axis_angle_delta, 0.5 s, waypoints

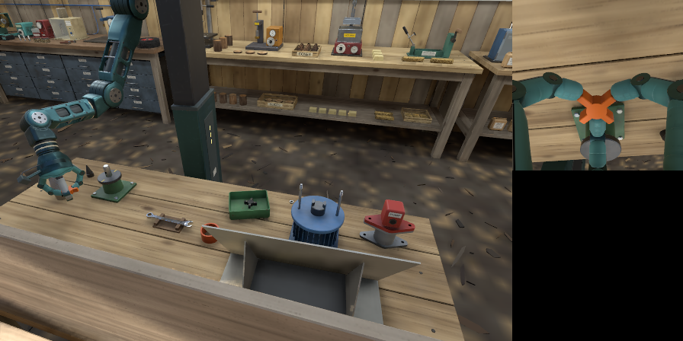R 152 504 108, 0 0 -100, 73 -69 0, 33, tips 0 -26 136, 21 12 136, -21 12 136. Base. Camera -580 1119 692, 14 -81 -56, -99 -17 -1

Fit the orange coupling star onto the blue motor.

position: 0.0 0.0 6.6; gripper: 1.8; thumb: 0.0 0.7 -0.4; index: -1.0 -0.6 -0.6; middle: 1.0 -0.6 -0.6
base: 0.0 0.0 0.0
